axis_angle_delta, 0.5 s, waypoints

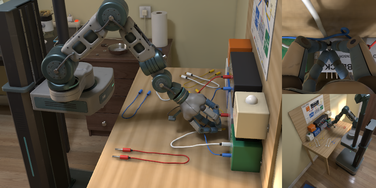R 633 -84 830, 75 6 -66, 41 73 54, 7, tips 0 -18 156, 18 0 156, 0 8 152, -9 0 152. Base. Camera 676 -1212 1551, -24 85 -47, 97 25 -5

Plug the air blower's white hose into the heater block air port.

position: 0.2 0.0 0.3; rotation: -0.29 -0.14 -0.95 1.9; gripper: 0.0; thumb: 0.0 1.2 -0.6; index: -2.1 0.0 -1.2; middle: 0.0 -1.1 -0.7; ring: 1.1 0.0 -0.7
